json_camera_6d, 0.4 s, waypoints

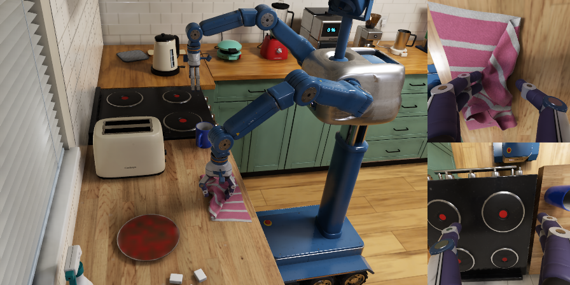R -97 -285 1771, -5 84 54, 19 54 -82, 126, tips 0 -75 146, 12 74 147, -12 74 147. L 12 184 1370, -5 84 55, -100 1 -10, 58, tips 0 38 146, 12 -37 147, -12 -37 147. Camera 931, 5 -84 -54
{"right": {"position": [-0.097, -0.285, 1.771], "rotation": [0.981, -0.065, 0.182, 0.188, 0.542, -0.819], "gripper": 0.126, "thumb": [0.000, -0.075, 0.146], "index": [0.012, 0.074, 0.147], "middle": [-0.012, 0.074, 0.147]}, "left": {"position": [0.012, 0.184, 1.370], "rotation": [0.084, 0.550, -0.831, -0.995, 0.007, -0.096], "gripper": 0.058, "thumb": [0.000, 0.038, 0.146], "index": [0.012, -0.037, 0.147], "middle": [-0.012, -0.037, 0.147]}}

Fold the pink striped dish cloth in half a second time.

{"right": {"position": [-0.097, -0.285, 1.771], "rotation": [0.981, -0.063, 0.183, 0.188, 0.542, -0.819], "gripper": 0.126, "thumb": [0.000, -0.075, 0.146], "index": [0.012, 0.074, 0.147], "middle": [-0.012, 0.074, 0.147]}, "left": {"position": [0.014, 0.156, 1.362], "rotation": [-0.339, 0.499, -0.798, -0.940, -0.220, 0.262], "gripper": 0.044, "thumb": [0.000, 0.031, 0.146], "index": [0.012, -0.030, 0.147], "middle": [-0.012, -0.030, 0.147]}}
